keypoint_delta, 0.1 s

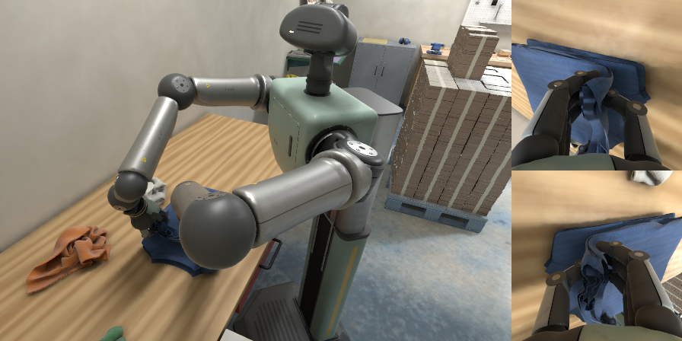R -299 696 698, 11 89 43, 27 -45 85, 4, tips 0 -8 143, 23 8 145, 0 14 148, -23 8 145. L -110 697 639, 12 89 43, -27 45 -85, 4, tips 0 7 143, 23 -5 145, 0 -14 149, -23 -7 146. Base. Camera 1635, 2 55 83, 100 -3 0

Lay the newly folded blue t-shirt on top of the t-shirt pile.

R501501502501498504498503496t500509495i500496498m500488496r500496498 L501501502501498504499502497t500490495i500503498m500513495r500505498 B500500500
